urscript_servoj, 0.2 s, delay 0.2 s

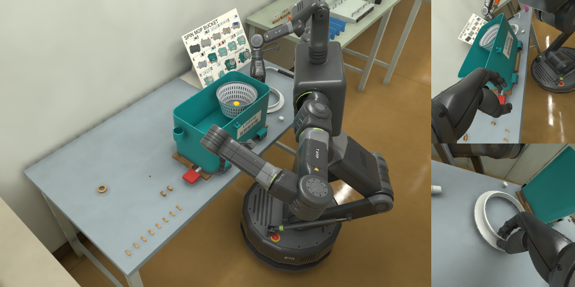R joints 108 100 -125 114 -63 70 78, 244 -393 732, 0 -1 -100, -23 97 -1, 3, tips 15 37 125, 24 53 125, 7 55 125, -10 40 66, -22 39 59. L joints 114 91 -95 118 126 -80 -59, 329 327 926, 0 0 -100, -7 100 0, 40, tips 15 -19 125, 24 -74 125, 6 -74 125, -10 -40 66, -21 -39 59. Torso joints 194. Base. Camera 217 1160 1848, 12 -70 -71, -99 -16 0
servoj([1.8798, 1.7535, -2.1799, 1.9824, -1.1037, 1.2263, 1.3654]) # right
rq_move(248) # right
set_thumb([0.015, 0.037, 0.125]) # right
set_index([0.024, 0.053, 0.125]) # right
set_middle([0.007, 0.055, 0.125]) # right
set_ring([-0.010, 0.040, 0.066]) # right
set_little([-0.022, 0.039, 0.059]) # right
servoj([1.9872, 1.5931, -1.6516, 2.0653, 2.2031, -1.3997, -1.0242]) # left
rq_move(148) # left
set_thumb([0.015, -0.019, 0.125]) # left
set_index([0.024, -0.074, 0.125]) # left
set_middle([0.006, -0.074, 0.125]) # left
set_ring([-0.010, -0.040, 0.066]) # left
set_little([-0.021, -0.039, 0.059]) # left
set_torso([0.194])
set_base([0.000, 0.000, 0.0000])

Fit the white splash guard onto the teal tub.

servoj([1.8838, 1.7604, -2.1625, 1.9882, -1.1012, 1.2453, 1.3753]) # right
rq_move(254) # right
set_thumb([0.017, 0.053, 0.119]) # right
set_index([0.022, 0.045, 0.123]) # right
set_middle([0.006, 0.049, 0.122]) # right
set_ring([-0.010, 0.040, 0.063]) # right
set_little([-0.021, 0.040, 0.057]) # right
set_base([0.000, 0.000, 0.0001])
